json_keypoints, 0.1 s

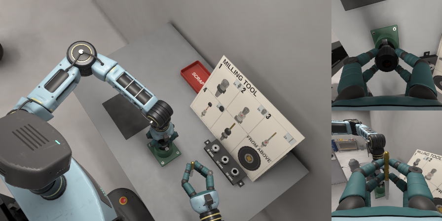R 372 -173 306, 43 90 0, 90 -43 0, 7, tips 19 -12 131, 19 11 131, -19 11 131, -19 -11 131. L 409 19 127, 0 0 -100, 94 -33 0, 31, tips 19 23 130, 19 -23 130, -19 -21 130, -19 21 130. Base. Camera 169 -318 1189, 28 35 -89, 74 -67 -4
{"right": {"points": [320.5, -281.1, 305.5, 359.6, -166.8, 305.7, 383.7, -178.2, 305.7], "thumb": [18.5, -11.6, 130.8], "index": [18.6, 11.2, 130.8], "middle": [-18.6, 11.3, 130.8], "ring": [-18.6, -11.5, 130.9]}, "left": {"points": [408.8, 19.1, 247.2, 432.4, 10.2, 127.2, 384.7, 27.0, 127.2], "thumb": [19.3, 23.4, 129.8], "index": [18.6, -23.4, 130.3], "middle": [-18.6, -21.2, 129.9], "ring": [-18.6, 21.2, 129.9]}, "base": [0.0, 0.0, 0.000]}

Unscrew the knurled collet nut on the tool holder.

{"right": {"points": [320.7, -280.7, 305.9, 362.8, -167.8, 305.9, 380.9, -176.4, 305.9], "thumb": [18.5, -3.7, 127.8], "index": [18.6, -1.2, 125.7], "middle": [-18.6, -1.3, 125.7], "ring": [-18.6, 0.8, 125.6]}, "left": {"points": [409.9, 19.1, 247.5, 427.3, 24.8, 127.6, 392.9, 14.7, 127.5], "thumb": [18.4, -6.1, 116.0], "index": [18.6, 19.6, 103.4], "middle": [-18.6, 18.7, 105.0], "ring": [-18.6, -20.2, 104.1]}, "base": [0.1, 0.1, 0.000]}
